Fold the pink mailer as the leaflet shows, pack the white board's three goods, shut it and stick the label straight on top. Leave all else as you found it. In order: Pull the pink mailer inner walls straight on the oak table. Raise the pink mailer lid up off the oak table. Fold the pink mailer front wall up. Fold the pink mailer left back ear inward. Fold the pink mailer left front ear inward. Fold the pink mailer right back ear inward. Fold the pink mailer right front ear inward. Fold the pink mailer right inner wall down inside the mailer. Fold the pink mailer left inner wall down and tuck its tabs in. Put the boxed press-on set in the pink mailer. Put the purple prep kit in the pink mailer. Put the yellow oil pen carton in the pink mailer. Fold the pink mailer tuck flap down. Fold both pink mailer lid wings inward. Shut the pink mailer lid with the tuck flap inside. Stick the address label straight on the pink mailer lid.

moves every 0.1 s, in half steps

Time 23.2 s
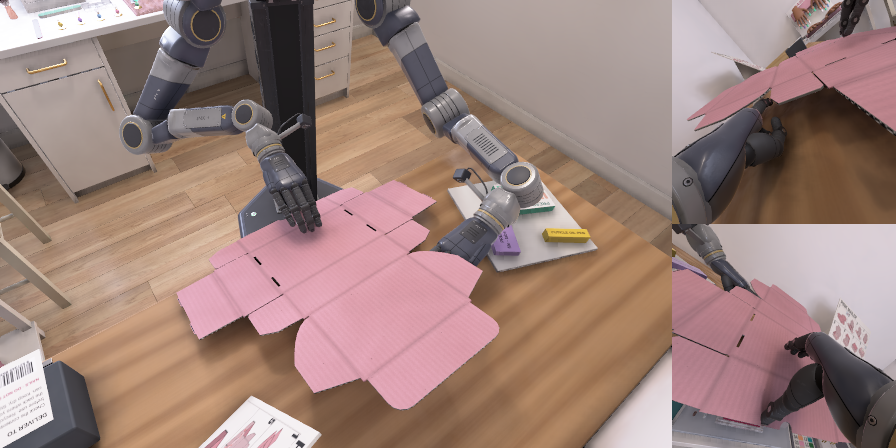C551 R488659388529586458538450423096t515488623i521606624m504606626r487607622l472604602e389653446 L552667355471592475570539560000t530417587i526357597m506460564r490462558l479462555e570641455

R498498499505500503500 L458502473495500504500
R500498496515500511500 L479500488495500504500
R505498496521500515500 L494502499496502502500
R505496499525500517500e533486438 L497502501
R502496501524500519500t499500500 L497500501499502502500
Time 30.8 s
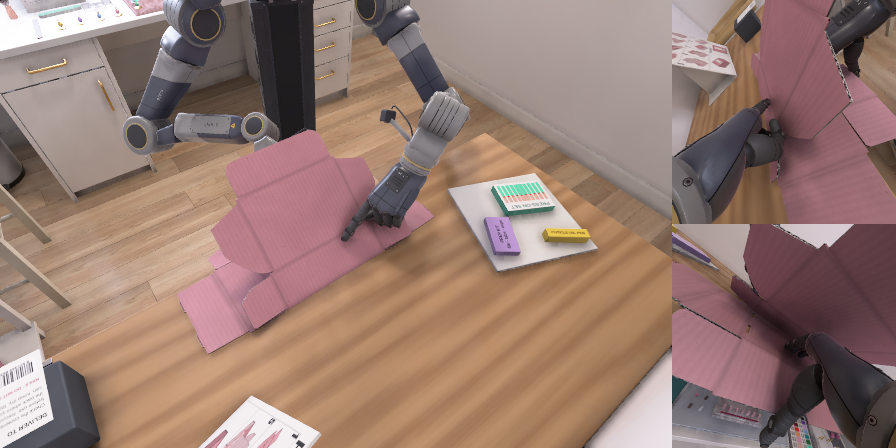C551 R489668387524586455539449423096t512470614i521607624m505609626r487607622l472604602e390654447 L529656382506600505575492566000t527420586i523355595m506460564r490462558l478462555e571641456

L498508503501508498500t502502499i511506506
L515506497491506511500
L535502492481504524500t503494499i506496495
L549502491476504525500t502493498i504496494
L555506493478502522500t503491495i498495494
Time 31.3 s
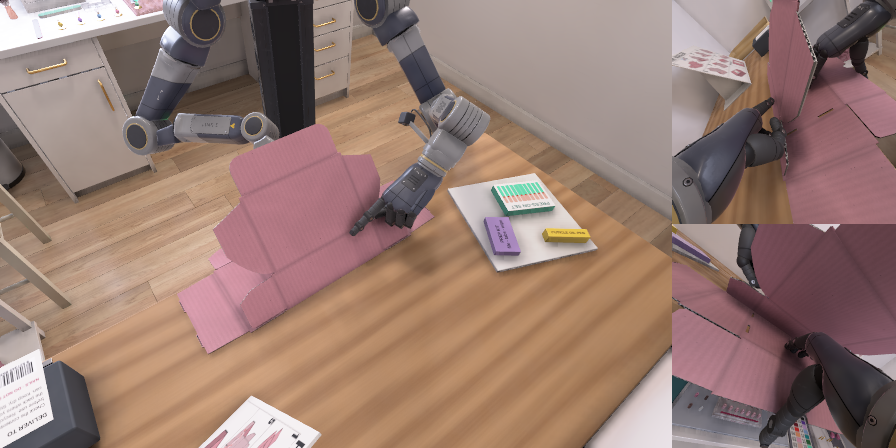C551 R489668387524586455539449423096t512470614i521607624m505609626r487607622l472604602e390654447 L534656380491599492575512565000t530417584i531355595m506460564r490462558l478462555e570647464

L556508495482500519500t503494496i497499498
L553506496487500515500t501498498i497502503e508510526
L551502500490502510500t499504501i498503503
L551498500494502506500t498509508
L550498501497500505500t497509507
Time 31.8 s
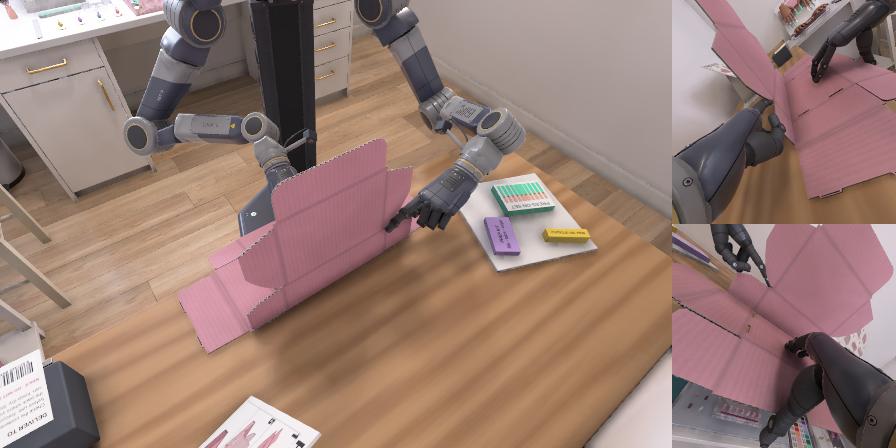C551 R489668387524586455539449423096t512470614i521607624m505609626r487607622l472604602e390655447 L547657379479596481573528562000t531414581i527356596m506460564r490462558l478462555e572649470

R499504502 L551496509497498501500t498503505
R492484514 L553484533502494497500t500498501
R484462523503498502500 L555472557506490494500
R484444523505498503500t487501498 L556466567507486492500t501498500
R484440516507500504500t488501499 L552468570508486491500t500499501
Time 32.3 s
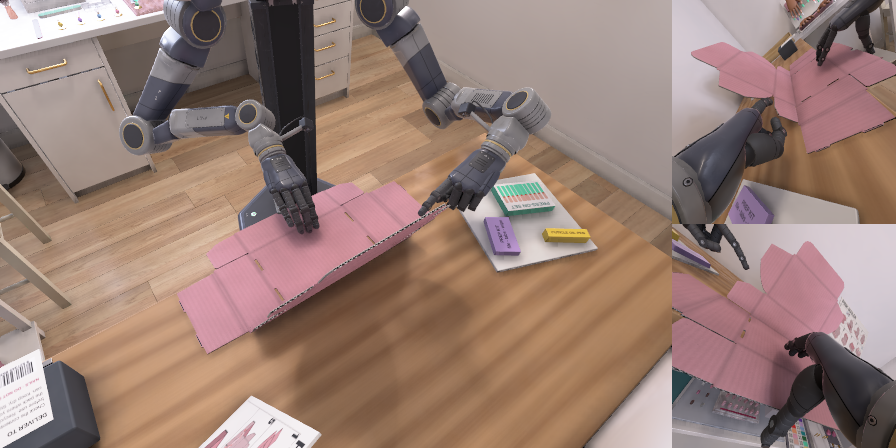C551 R486661390523588457540452422096t508470613i521606624m505602627r487607622l472604602e389654445 L563652389482597482569526568000t530417587i527357596m506460564r490462558l478462555e576649476

R475444499512500507500t493501499 L542472575508484493500
R467450485516500509500t500499500 L530476580507480495500e504510549
R465452480517500510500 L515482585507476495500
R465452477518500508500t501498499 L507484592507474495500
R463452476518500508500e491450439 L504484593506472497500
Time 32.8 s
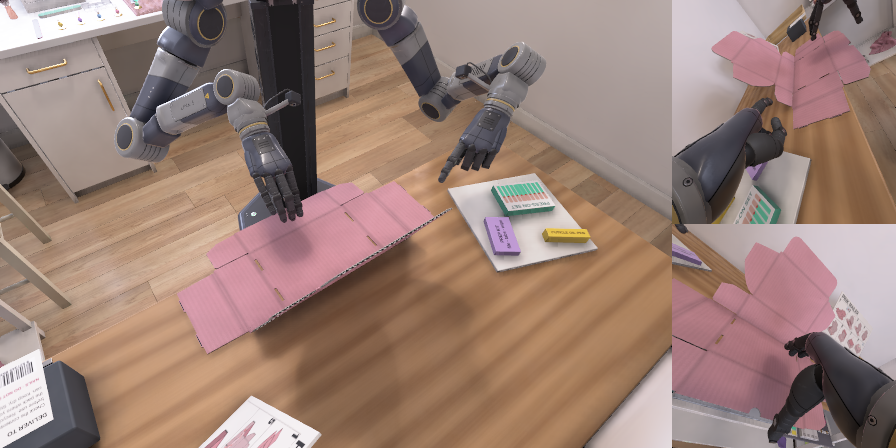C551 R478647387515594471544467416096t502475616i521606624m505602627r487607622l472604602e391648433 L572646412491598485554517582000t530417588i527357596m506460564r490462558l478462555e575654490

R465456480516500509500 L502486584506474497500e482514547
R481474489510500506500 L500492548505486499500e496504530
L500498516
R500500500
hold
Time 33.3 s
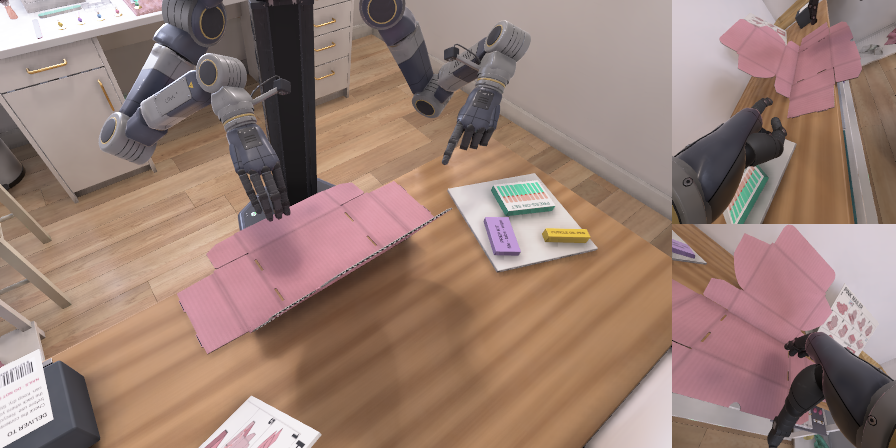C551 R473641384511597479545476414096t502471613i521606624m505602627r487607622l472604602e390641425 L572644424494599487544514589000t530417588i527357596m506460564r490462558l478462555e572656497

L497500501500500500500
hold
B500496503
B499487510
B497475519
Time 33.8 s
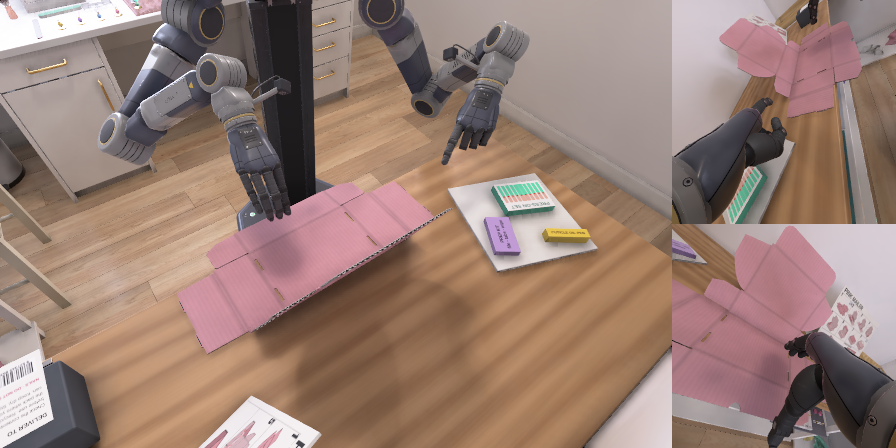C551 R473641384511597479546476414096t502471613i521606624m505602627r487607622l472604602e389641424 L572645424494599487543514589000t530417588i527357596m506460564r490462558l478462555e570656498

B497463528
B496453536
B496445542
B496440546
B496439548
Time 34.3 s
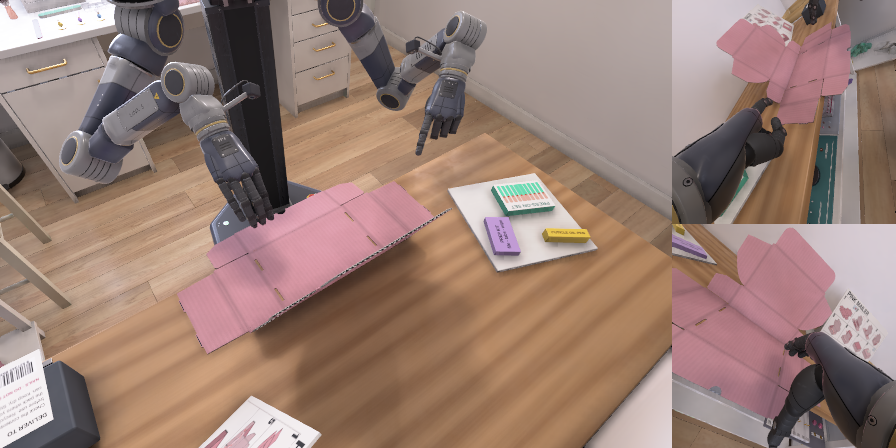C551 R464641380514597480556476421096t502471613i521606624m505602627r487607622l472604602e374641407 L557644432496599487532514594000t530417588i527357596m506460564r490462558l478462555e543656505

B496440547
B496443544
B497449539
B497457533
B497468525
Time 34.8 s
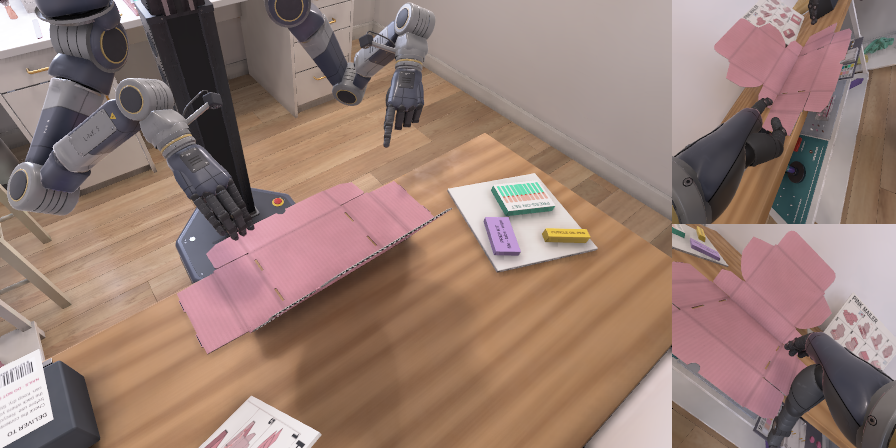C551 R453641371517597483569476432096t502471613i521606624m505602627r487607622l472604602e362641385 L536644440498599486515514598000t530417588i527357596m506460564r490462558l478462555e513656510

B498480516
hold
hold
hold
hold
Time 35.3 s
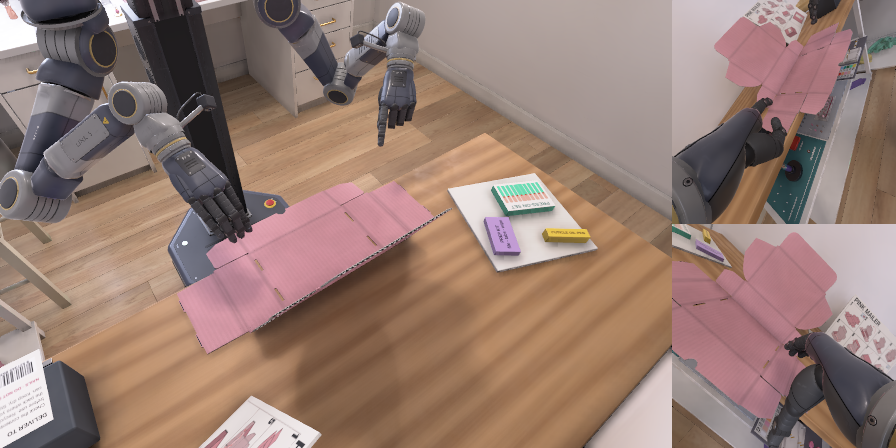C551 R453641371518597484571476434096t502471613i521606624m505602627r487607622l472604602e361641381 L533645441498599486512514598000t530417588i527357596m506460564r490462558l478462555e508656510

hold
hold
hold
hold
R507516515493504495500t513520511i500496501m499500498r500496500l500497502 L497502456504514499500
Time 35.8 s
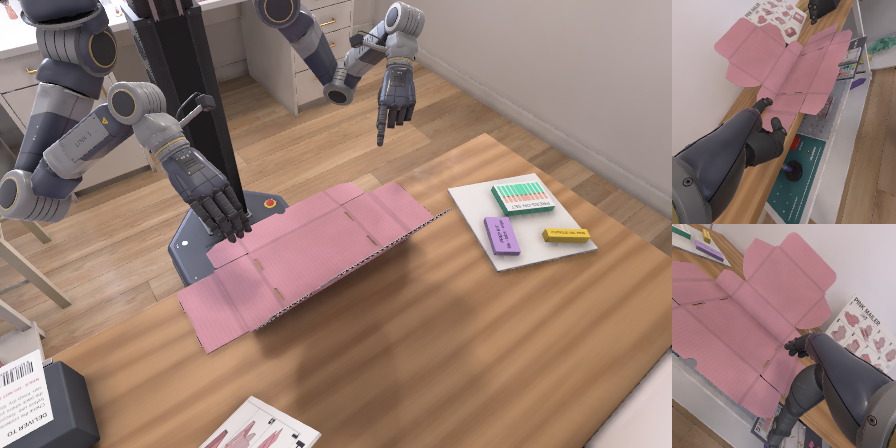C551 R453641371518597484571476434096t502471613i521606624m505602627r487607622l472604602e361641381 L533644441499599486512514598000t530417588i527357596m506460564r490462558l478462555e508656510

R516532526489508491500t513528511i500488501m499493498r500488500l500491505 L495506410507530496500
R519536529488508489500i500487501m499492498r500488500 L494508393510534497500
R517534530488508489500t503513502i500488500m499489500r500488500l501491504 L494506393510534497500
R519534531487508488500t501512500i500489500m500488500r500488500l501490503 L493506396507534496500
R519536531487506488500t500512500i500489500m500488500r500488500l500490502 L490506398506534495500
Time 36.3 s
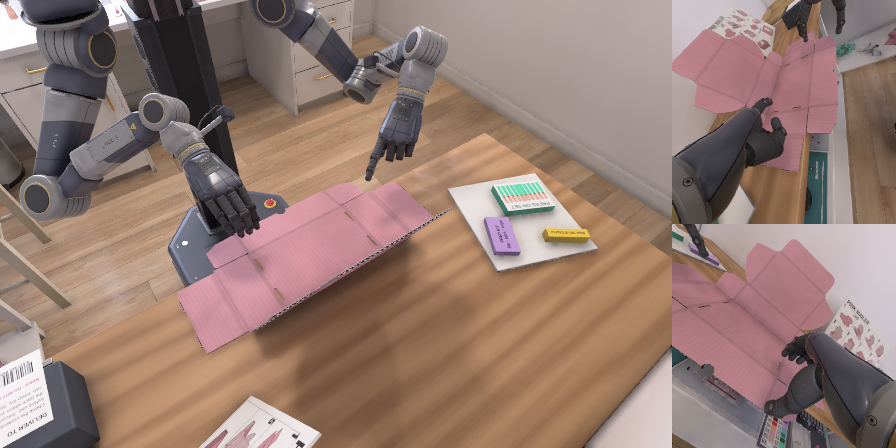C551 R458651378526592471563462432071t515502625i521588626m504589626r488589622l473591608e362651392 L532646414498600496541504591000t530417588i527357596m506460564r490462558l478462555e524644493

R519536531487508490500t500510500i500489500m500488500r500488500l500488501e500522528 L483512399506532495500
R519534531487508490500t500510500i500488500m500488500r500488500l500488500 L472518401507528496500
R520536530488508489500t500510500i500495500m500495500r500495500l500496500 L455528412505522496500
R519536529488508489500t500510500i500495500m500495500r500495500l500496500 L441534421502516496500e489486441
R517534530487508488500t501507499i500494499m500496499l500497500 L437536428502514496500e486490443
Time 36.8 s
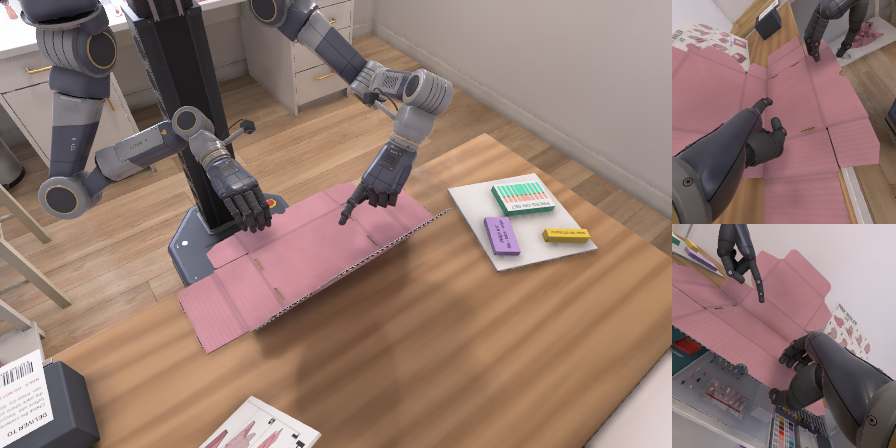C551 R464661386532585459554448434040t515519625i521574626m504574625r488575622l472578609e363656399 L522653388501600503562497578000t530417588i527357596m506460564r490462558l478462555e526634473

R519534529488508489500t500501500i500498500m500497500l500498500 L441538432502512496500e481492443
R521530519489506491500t501506499i500496499m500498499l500499500 L459540451500508497500
R522522510491504492500t500500501i500502500m500501500 L475540474500504500500
R521514498 L488538492500502500500
R518504485499500498500m500501501 L496532498
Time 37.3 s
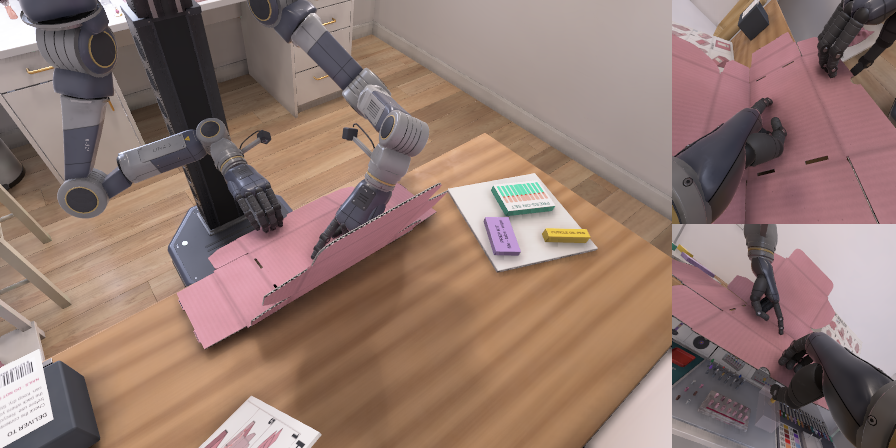C551 R470667389537578449545437437034t515523625i521571625m504571624r488572622l472575609e368660403 L513664377503600504568495574000t530417588i527356596m506460564r490462558l478462555e522635464

R515500477t500499500 L500532500i500500502
R513502476i500502501 L500530500i501502504
R509506479t500503499m500505503 L500522500i501504506
Rm500507504 Li502508510
Rt501508499i501502501m500508505 Lt500500498
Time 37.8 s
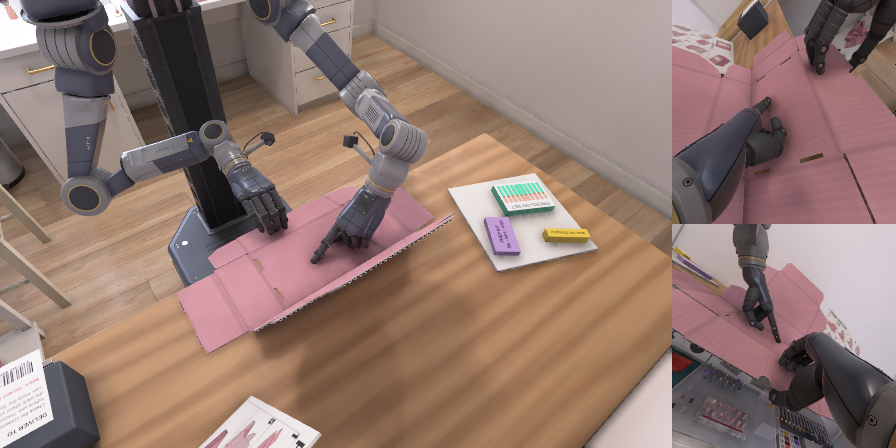C551 R473665387538577449545436437039t514516625i521571625m504567623r488572622l472575609e369661404 L513668377501600501567498574000t530417587i527353593m506460564r490462558l478462555e520637465

Ri501500500m500505503r500494500l500494500 Lt500503500i503506507
R503506487504502505500t501512498i500496499m500503502 Lt500503500i503503504
R503490487509502508500t501516498i499494499m500502502 Lt500500499i503500500
R503474487516500510500 Lt500499496i503497495
R501464489519500513500i500497499 L498512501t500499496i502496494
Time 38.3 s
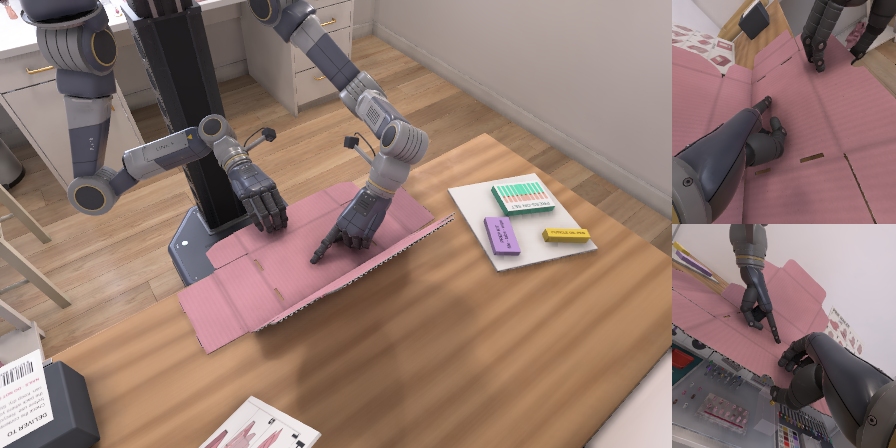C551 R473663386534581453547442434029t515523624i521567625m504568624r488566622l472569609e371662407 L513668377501600501567499574000t530417584i528352592m506460564r490462558l478462555e520637465

R499458493520500515500t501505499i501500500 Lt500501497i501496494m499499499
R502458490521500516500t501497501i500506501m500503501r500506500l500505500 Lt500500501i499496494m499499500
R508460485523500518500t501495501 Lt500500504i497501502m499498501
R508472491516498510500 Li498505507m500499502
R503486497i500501500m500501500 Lt500500504i499506509m500499503
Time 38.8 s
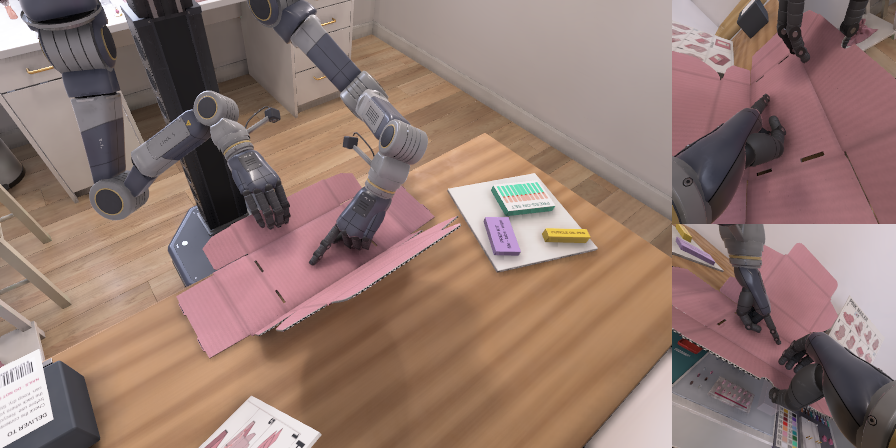C551 R474654384522593469554462425040t515517625i521572626m504572626r488572622l472574609e385661402 L513667376503600502567497574000t530416583i527351589m505459563r490462558l478462555e521637465

R500494500500500500500l500501500 Lt500502503i500506508m501500504
Rt501505499 Lt499503502i499510513m501500505
Rt501507499 Lt500505502i500511513
R500500500t501508499 L500500500500500500500t500506503m500499503
Lt500506503i502509511m499499499
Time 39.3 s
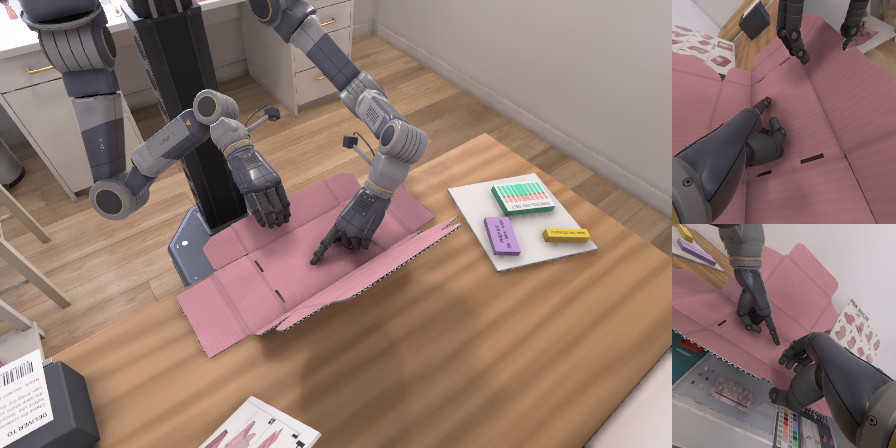C551 R474654384522592469554462425039t515518625i521572625m504572626r488572622l472574609e386661402 L512667376501600501567498574000t529418584i526353593m506460567r490462558l478462555e520637465

Rt500508499 Lt501497501i501503503m499500496
Lt501493497i502501501
Rt500507499 Lt502491493i503496494
R500496494503500503500t500506499 Lt502494494
R507484484513500510500 Lt500500503i504496494
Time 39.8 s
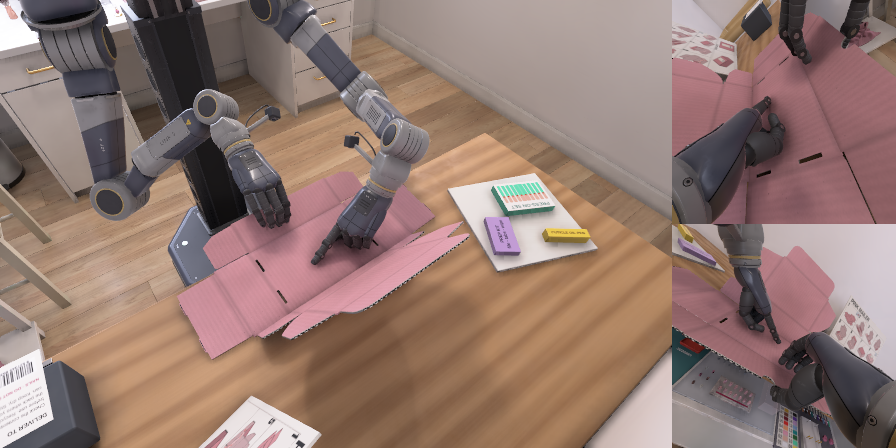C551 R474654384521593470554463425035t515522624i521572625m504572626r488572622l472574609e386660401 L513667376501600500567499574000t531412579i527352591m505459564r490462558l478462555e521637465

R517474473523500515500t501506500 Lt499504507i504496494
R524474469524500516500 Lt499504507m501501500
R525480468520500514500 Lt498508508i499502502
R525484468516500513500 Lt498509507i497504506
R527488467513500510500t503508499 Lt498509507m500500501
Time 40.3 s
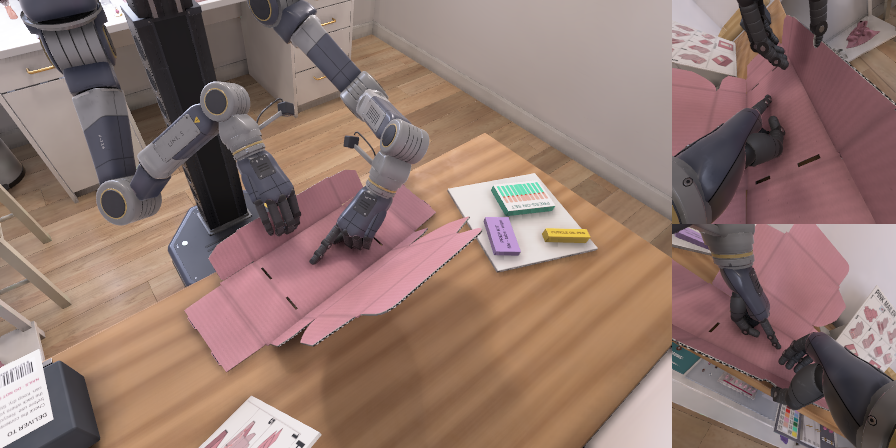C551 R479649376508599488558485420036t514521625i521572625m504572626r488572622l472574609e399650389 L513667376501600501567498574000t528417584i528352592m506460564r490462558l478462555e521637465

R526494465512500508500t503507499 Lt499510506i498500500
R524502467511500507500 Lt500508504i500497496m499499500
R523508468508500504500 Lt501503500i501496494
R522512471505500503500 Lt503495497i501501501
R521518472 Lt505487491i501503505
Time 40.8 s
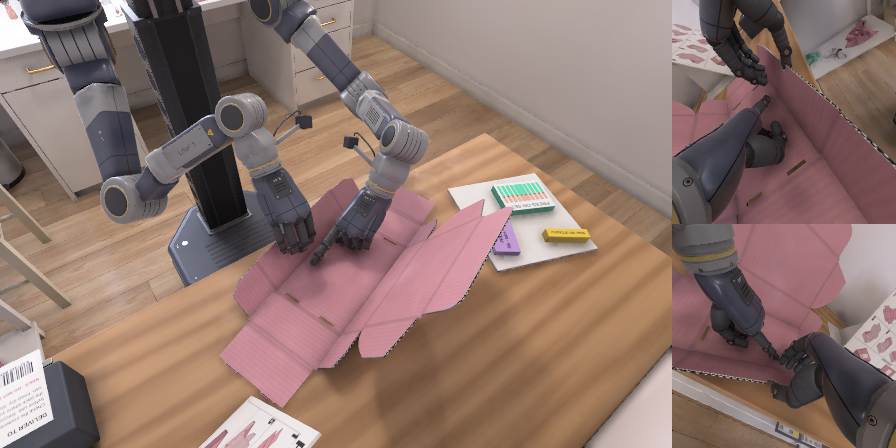C551 R486650367502600497558496419031t516526624i521572625m504572626r488572622l472574609e405645386 L513667376502600502567498574002t529423586i527352591m505460564r490462558l478462555e521637465

R513516481t501501500 Lt505487490i500503504
R494500505t499496500 Lt502493496i501500500
R481484527500498500500t498495501e492500496 Lt499501505i501501501
R474486538497490500500t499495501 Lt497505509i502503503
R473494539495480497500t499497500 Li502504504
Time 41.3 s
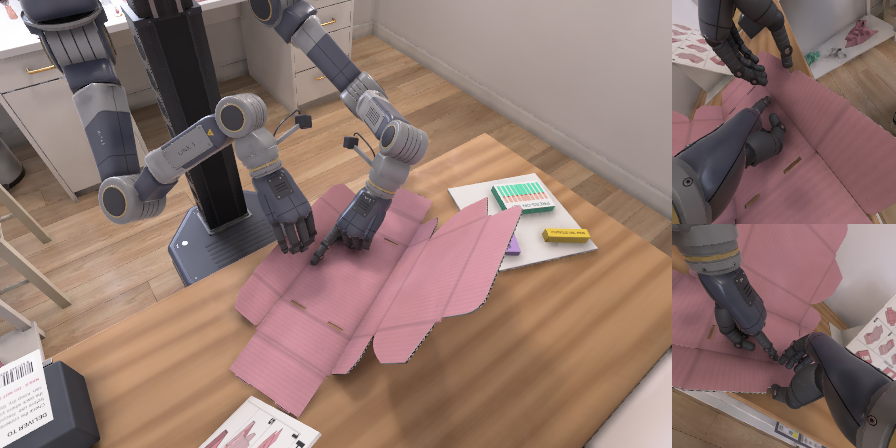C551 R484650369502600496561495421034t515523625i521572625m504572626r488572622l472574609e403645386 L513667376502600502567498574000t531414584i527353592m505460564r490462558l478462555e521637465

R473504539493476498500 Lt499503504i501507508
R475508539493474498500 Li499510511
R475510539493472498500 Li499508510
R477508535493474498500 Li498507509
R488504520496484498500 Li498507508
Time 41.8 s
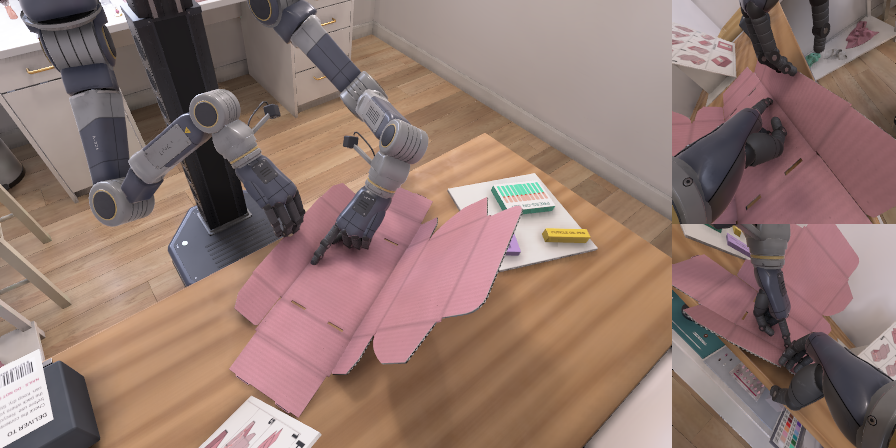C551 R478652379507599490578489439036t515522624i521572625m504572626r488572622l472574609e393653391 L512667376501600501567499574000t530417587i527356596m505460564r490462558l478462555e521637465

Li497508508
Li498504504
Li498503503
Li499503503
R498500501t500501500i500498500m500498500r500498500l500499500
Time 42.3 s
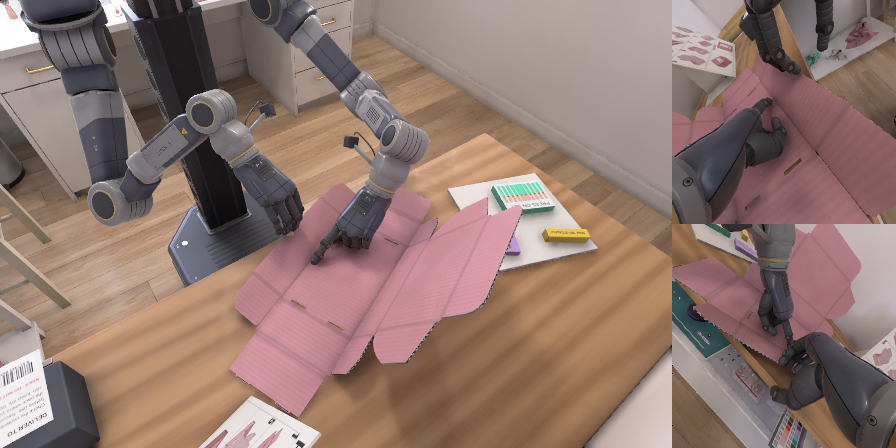C551 R478652380507599490580488441036t515522624i521572625m504572626r488572622l472574609e393653391 L512667376501600501567499574000t530417587i526355595m505460564r490462558l478462555e520637465

Rt500505500i500495500m500495500r500495500l500496500
Ri500495500m500495500r500495500l500495500 Li500506506
Rt500504500i500494500m500494500r500495500l500495500 Li500507507
Rt500504500i500494500m500494500r500495500l500495500 Li500508508
Ri500494500m500494500r500495500l500495500 Li500508509
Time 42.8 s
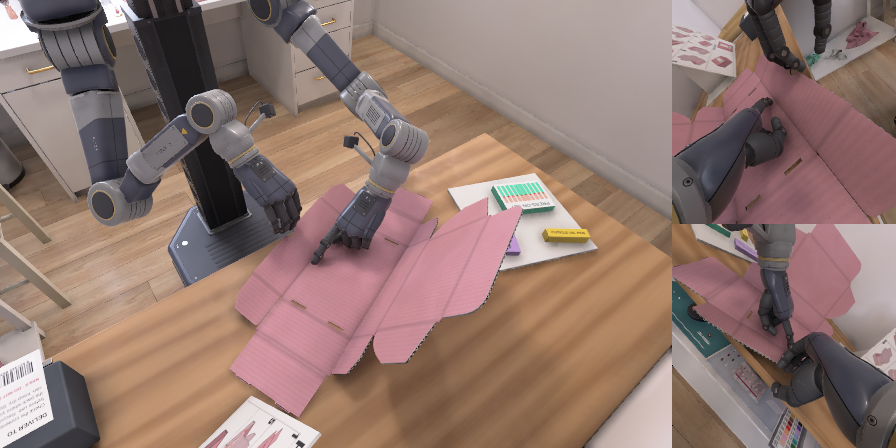C551 R478652380507599490580488441021t515528624i521563626m504563626r488564622l472567610e393653391 L512667376501600501567499574000t530417587i527357596m505460564r490462558l478462555e521637465

Rt500504500i500494500m500494500r500495500l500494500 Li500506507
Rt500504500i500494500m500494500r500495500l500494500 Li500504506
Rt500504500i500494500m500494500r500495500l501494500 Li499505506
Rt500504500i500494500m500494500r500495500l501494500
Rt500504500i500494499m500494499r500494500l500494500 Li498504505
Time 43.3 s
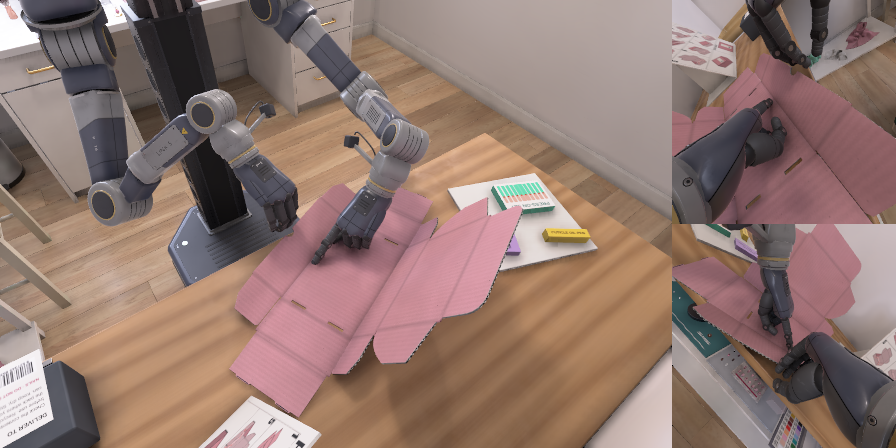C551 R478652380507599490580488441007t515533624i521555626m504555626r488557622l473559610e393653391 L513667376501600501567499574000t530417587i527356597m505460564r490462558l478462555e521637465

Rt500504500r500494500l500494500 Li498502501
Rt500504500i500497500 Li498498497
Rt500505500m500499500 Li499496494
Rt500505500
Rt500505500 Li500496494
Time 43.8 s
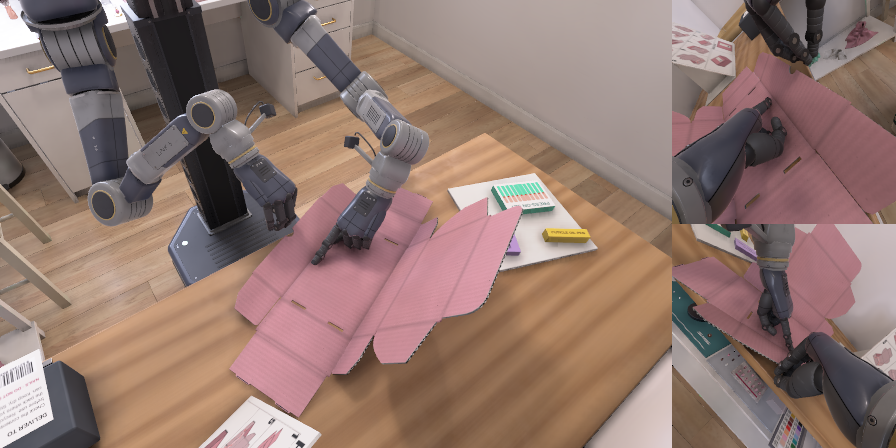C551 R478652380507599490580488441000t515539625i521551626m504550625r488551622l473553610e393653391 L513667376501600501567498574000t530417587i526354594m505460564r490462558l478462555e521637465

Rt500506498i500496498m500499499 Li501496494
Rt501517493i499490496m500496498 Li502496494
Rm500496498 Li503496494
Rt501507498i500495498m500498500 Li501499499
Rt501501500i500497499m500500501 Lt499502499i499503505
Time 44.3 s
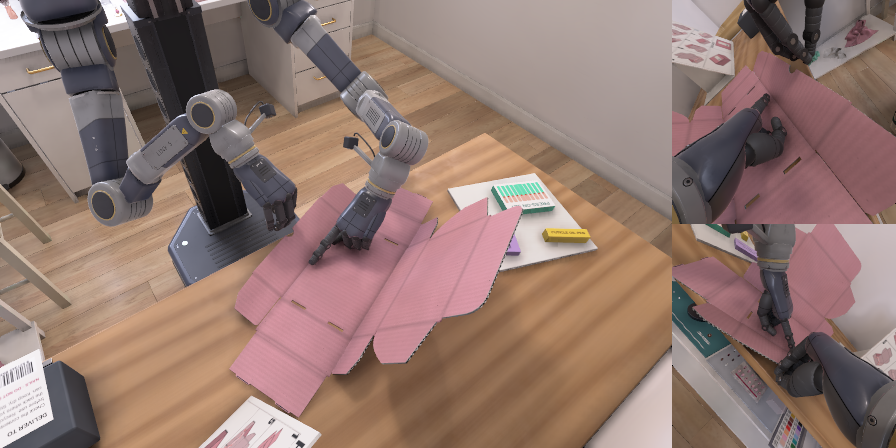C551 R478652380507599490580488441000t515542624i521551626m504549625r488551622l473553610e393653391 L513668376502600502567497574000t530417587i528350588m505460564r490462558l478462555e521637465

R502500499507500505500 Lt499501498i499505507
R505502493515500511500 Lt500500499i499505506
R507502489519500513500t500502499i500497499 Lt500499501i499504506
R506502492519500513500 Li498508509
R506502492519500513500 Li498510511
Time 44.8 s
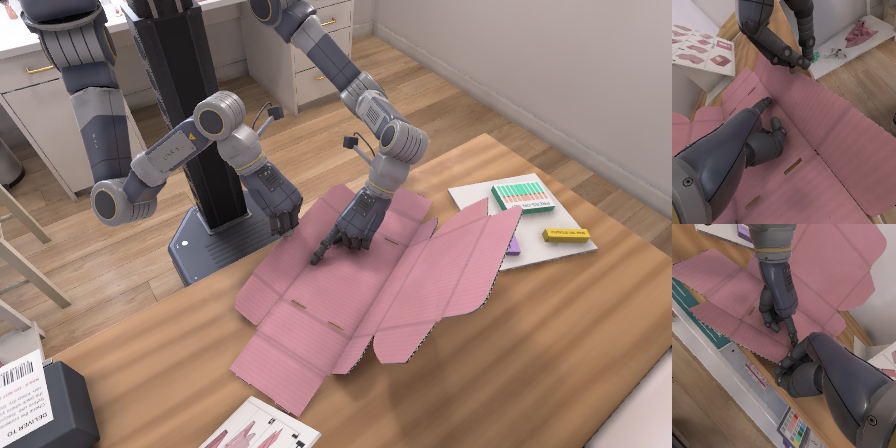C551 R479653378497600505580506440000t515541624i521551626m504549625r488551622l473553610e397649387 L513667376502600501567498574000t530417587i527355595m505460564r490462558l478462555e521637465

R506502492519500513500m500500499
R502502493513500510500 Li498511511
R500500497
Li499510510
hold
Rt501503499i499497499 Li500508508
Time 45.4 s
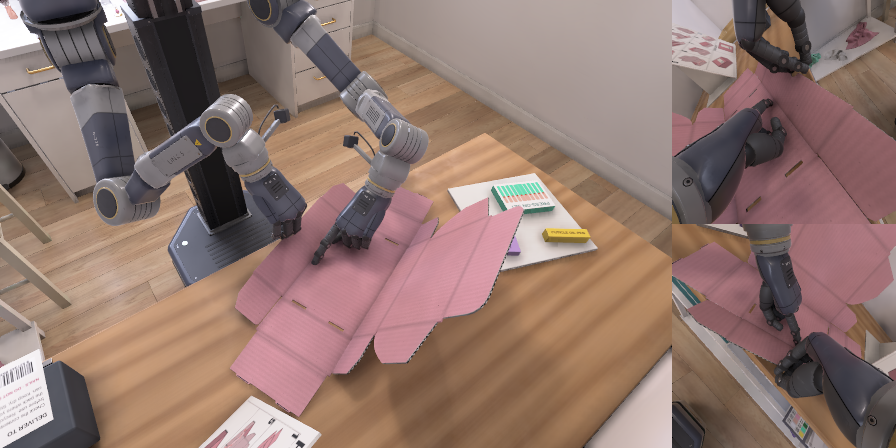C551 R479653377491599513579515441000t515541624i521551626m504550624r488551622l473553610e401646385 L512667376501600500567499574000t530417587i526358598m505460564r490462558l478462555e520637465

R487492506494500492500t501500500i499500500m500503501r500503500l499503500e482508500 L503490503502498499500i501507507
R467482510486498483500t500491500i500509500m500512501r499511501l497511501 L503468500498498501500i501505505
R466484503480496473500t500483501i500516501m500516501r500515500l499515500 L515462493498482501500i501501501
R479494491475496464500t500483500i500519500m500517500r500517500l501517499 L531470487502462499500i500495495
R489500483469496460500i500513499m500512500l502511499 L542486485506452498500i500495494
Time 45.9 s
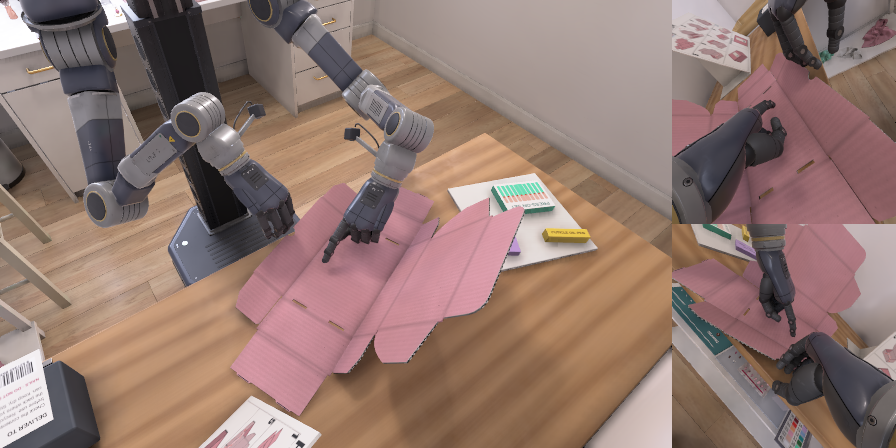C551 R475651377511599498581490442024t515527625i521566626m504566625r487566622l471568610e389654392 L516660374500600500556500583000t530417587i527361601m505460564r490462558l478462555e522636465

R493504482468494459500t500495500l501507499 L544502484506450498500i499496496
R495506481468494459500 L529518488503466497500
R493506480469494460500l500501500 L510532497502486499500i500499499
R500512482473496462500 L500536500
R509522482476498465500 L498530501
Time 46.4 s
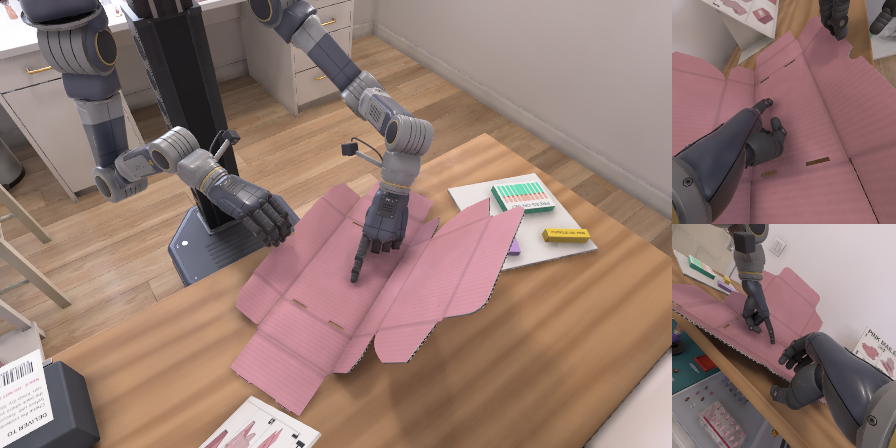C551 R475652370547584472571446456035t515522624i521572625m504572625r487572622l472575609e376668426 L523666372500600504532497595000t530417587i527357597m505460564r490462558l478462555e521637466

R510520487484500477500 L497518503
L498512501i500502503
Li499505506
Li499508510
L497506503t501500498i498510510
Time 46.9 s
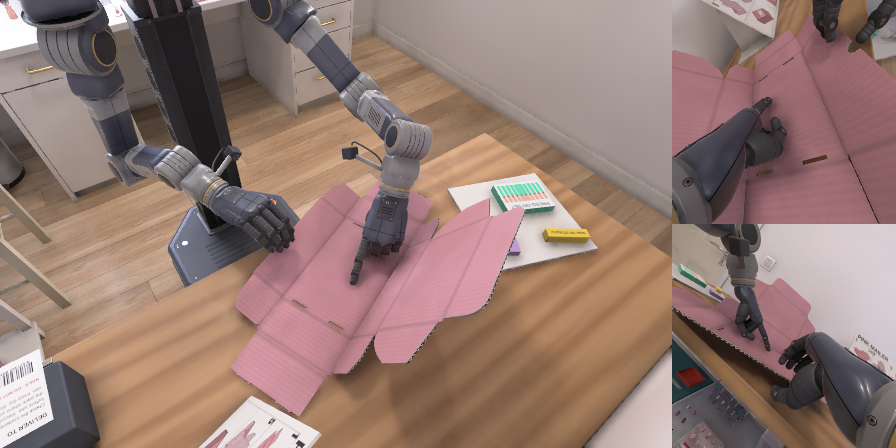C551 R477654368555577466566436460035t515522625i521572625m504572625r487572622l472574609e377669437 L523668371500600501533499595000t530417587i527354594m505460564r490462558l478462555e520639467

Lt501500500i498509510
R498502501 Lt500500501i499506506
Li499507507
R499500498 Li500507507
Li500508509
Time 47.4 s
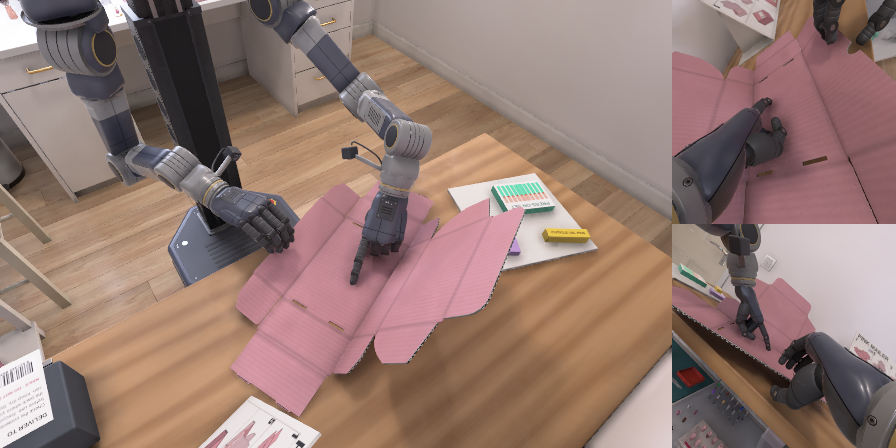C551 R476655368555577467566436460035t515522625i521572625m504572625r487572622l472574609e377669437 L523667371500600501533500595000t530417588i526356595m505460564r490462558l478462555e520639467

Li500509510
Li500510511
R504500499
R521504490 Li500509509
R534504484503500503500 Li500506506
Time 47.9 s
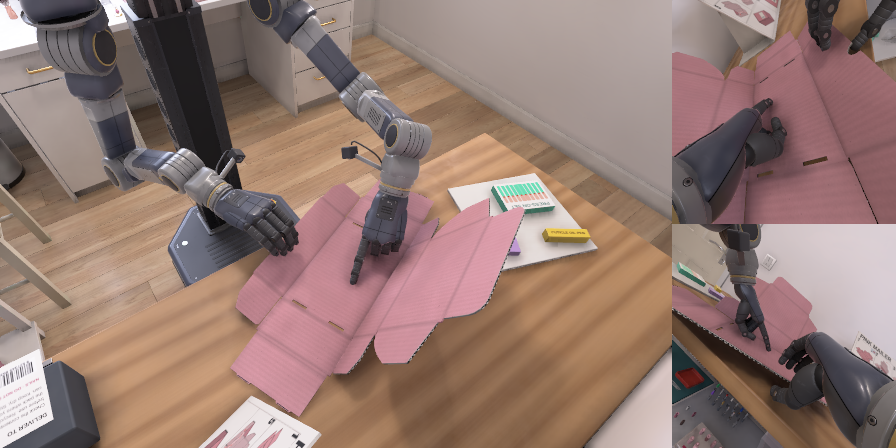C551 R480656367554577467566436460035t515522625i521572625m504572625r487572622l472574609e376669433 L523667371500600500532500595000t530417588i527356597m505460564r490462558l478462555e520639467

R537492479511500517500 Li501504504
R536480478519500531500
R536472478525502542500e564434337 Li500506506
R539468478527502545500e586416357
R542470478526500543500 Li499508508
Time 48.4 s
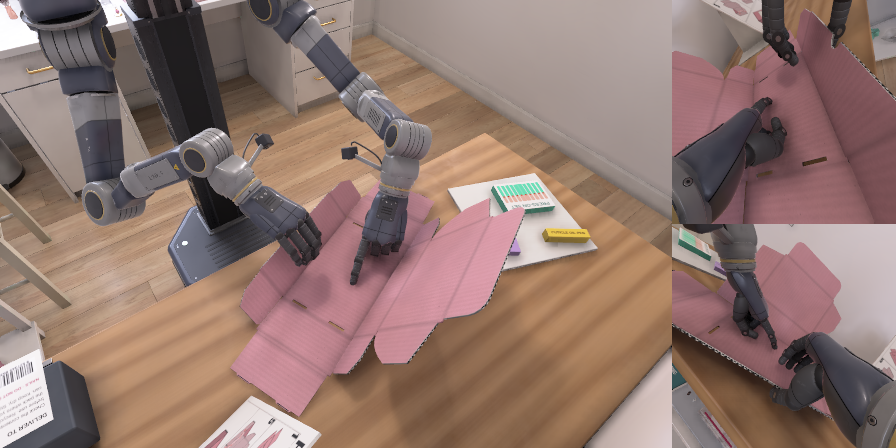C551 R489651361524596485581472449038t514519625i521572625m504572625r487572622l472574609e388655393 L523667371500600501532499595000t530417588i527355595m505460564r490462558l478462555e520639467

R537476479522500536500t501503500 Li499509509
R519484489511500519500t501505499 Li500508509
Li501506508
R499498498t501507499 Lt500502499i503505507
Rt501507499 L497510505506502498500t500504501i504507508
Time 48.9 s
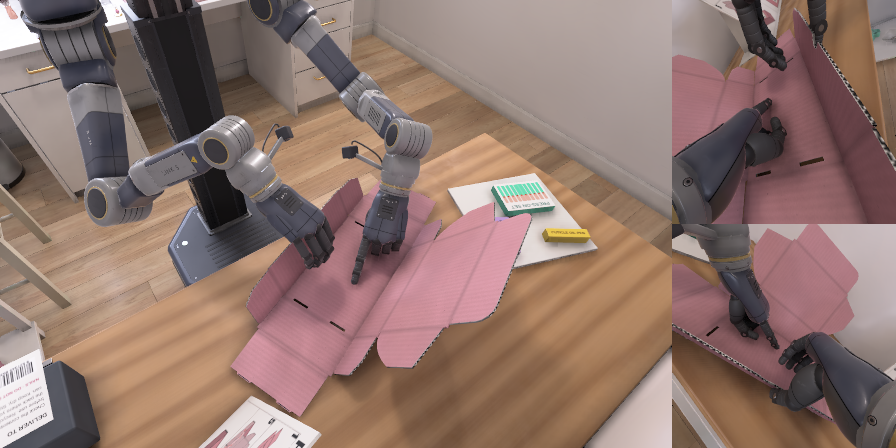C551 R492648359511599493584487448039t514518624i521572625m504572625r487572622l472574609e399643382 L523667371500600500532500595000t530417586i526355596m505460564r490462558l478462555e520639467

Rt501508499 Lt499507504i505504505
L497514503t499506503i506501500
Rt502509499 L495518504t499505502i507498496
R503498497500500500500t502509499 L497522505t500503499i506497494
R514498491501500502500t502510499 Lt501495500i495504505
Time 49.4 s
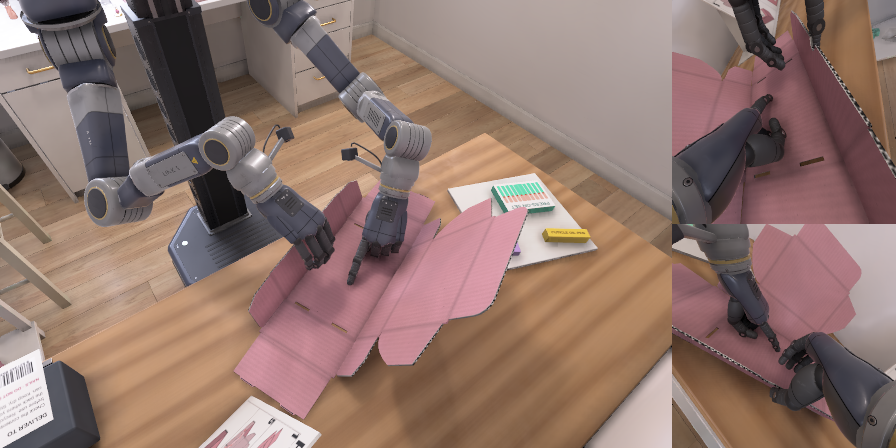C551 R493649359511599493584487447038t515520625i521572625m504572625r487572622l472574609e399643382 L523668371500600501532499595000t529420583i532353591m505460564r490462558l478462555e520639467

R524498488503500503500 Lt503493498i489507509
R525502487503500503500t502510499 Lt504492496i491506508
R525504487503500503500 L498516504t502497499i493507509m500501500
R527506485501500504500 Lt499501504i498508510
R522508486501500504500 Lt498504506i500511512
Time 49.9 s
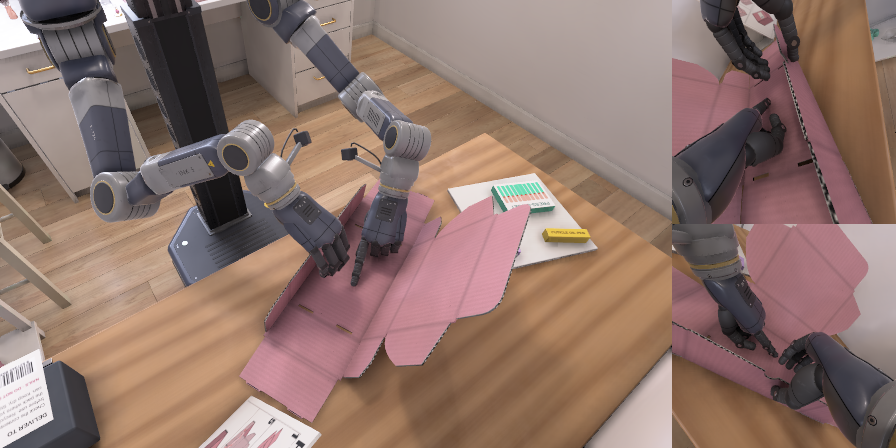C551 R499649355506600496584493447035t514522625i521572625m504572625r487572622l472574609e405638380 L523668371500600500533500594000t532414584i524354594m505461564r490462558l478462555e520639467

R514506491 Li504506507m500499500
R505506496t503507498 Li507504504
Lt499502501i509504504m500498501
Lt498504502i510505505
R503504497500498500500 Lt496507504i507507507m501498502
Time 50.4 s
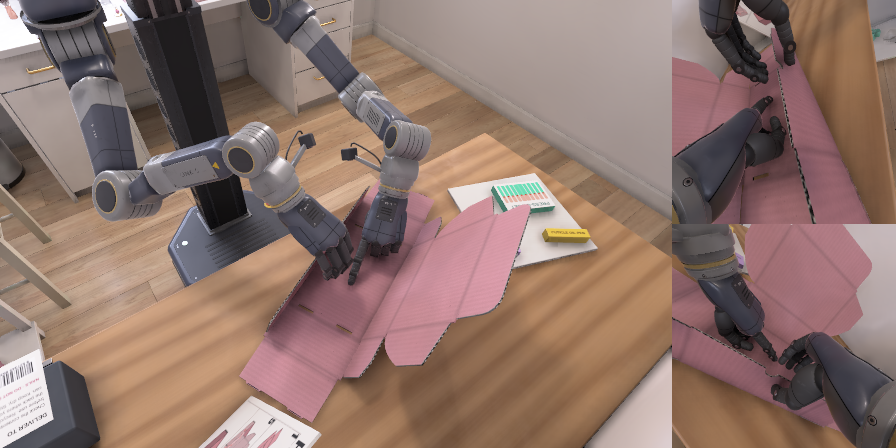C551 R500649354505600496584494447034t515524624i521572625m504572625r487572622l472574609e407637380 L523668371500600500532500595000t530417585i531354594m505459563r490462558l478462555e520639467

R514508491501496502500t503505499 Lt497509506i503508509m501499503
R523514484503494503500t503505500 Lt498508505i498509510m500500503
R526516481501492502500t503505500 Lt500506502i494511511m499502501
R524520485501494502500
R522522486t501506499
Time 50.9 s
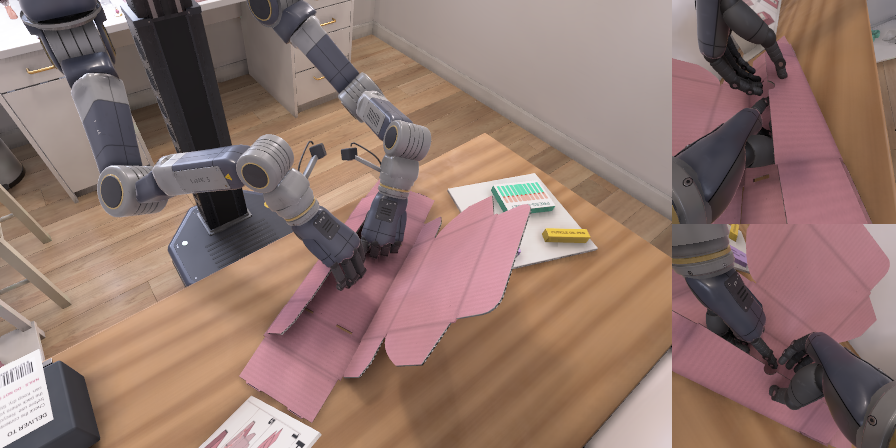C551 R505652351503600499587497451037t517521625i521572625m504572625r487572622l472574609e411633379 L523668371499600499533501594000t528423584i529356596m505460566r490462558l478462555e520639467

R518522487
R511520491t500509499
R503518495497500500500
Rt500513499
Rt500515499
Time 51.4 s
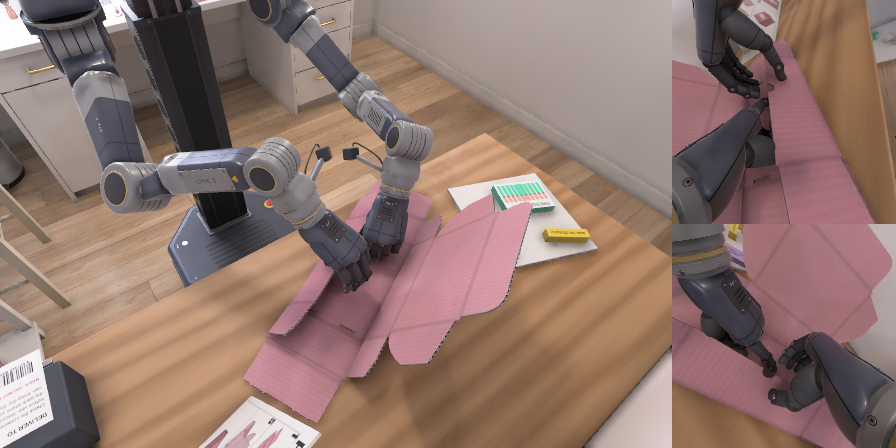C551 R507652350502600499587497451041t516516625i521572625m504572625r487572622l472574609e413632379 L523668371499600500533501594000t528423584i528356596m505460566r490462558l478462555e520639466

Rt500516498 L502518506509504495500
R503520495499498498500t500517498 L510518499508516494500
L519518495506526495500
R505518493499498498500t500517497 L524518491506530495500t502493501i501501501m500500498
Rt501516497 L522518492508528494500t503488497i503501502
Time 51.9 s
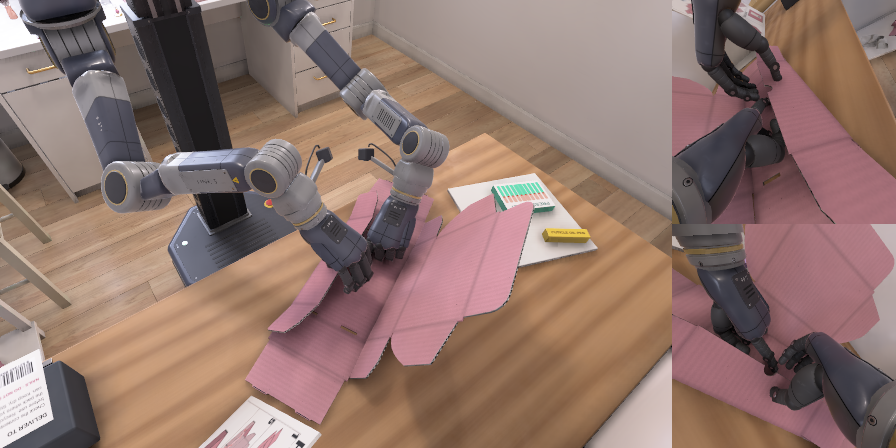C551 R508653350502600499588498452036t514521624i521572625m504572625r487572622l472574609e413631379 L527668369500600499550500587000t530419584i525355594m505460565r490462558l478462555e521634462

R503516495t501516497 L513516497507518496500t504489498i505504505
R502514496 Lt503490496i507505506m501499499
Lt500500503i508507508
Rt502512498 Lt498505505i508508509m501498501
Lt497507505i506509510
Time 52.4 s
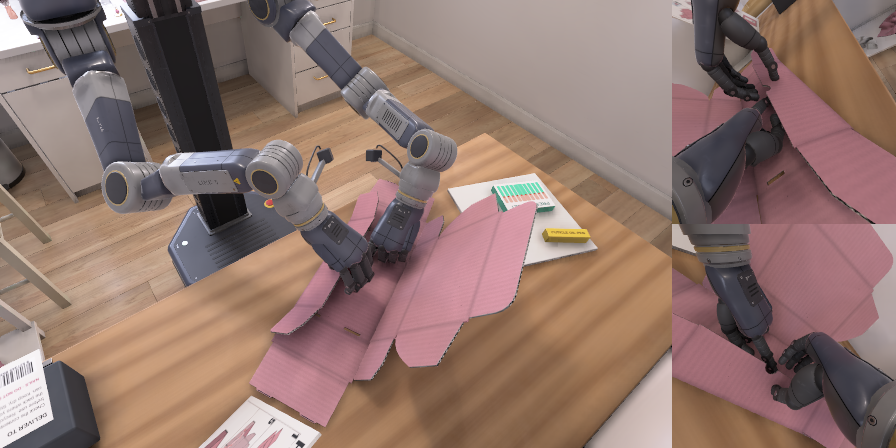C551 R508653350502600499588497452034t514523624i521572625m504572625r487572622l472574609e414631379 L528668368500600500554500584000t531414586i529354594m506459563r490462558l478462555e521631459

Li503511512m500499503
R497510497499498498500t502511498 Li501510511m499500503
R487498503499496498500 Lt499504501i499509510m498501502
R477488507499494498500 Lt498507504i497508509m498502501
R468488511497488497500t502508499 Lt497509506i496507508m499503499
